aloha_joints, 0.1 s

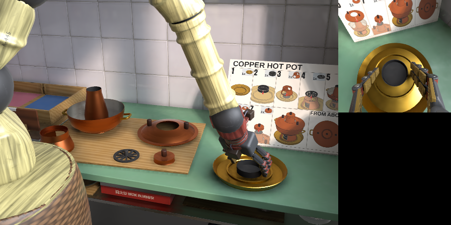R joints 53 29 46 81 112 23 36, 516 -484 813, 58 -18 -79, -30 -95 0, 94. Torso joints 257. Camera -525 -562 1419, 88 28 -39, 29 -96 -3
[0.932, 0.514, 0.802, 1.421, 1.958, 0.401, 0.636, 0.71, 0.257]

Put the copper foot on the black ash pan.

[0.934, 0.487, 0.786, 1.456, 1.935, 0.399, 0.659, 0.71, 0.257]
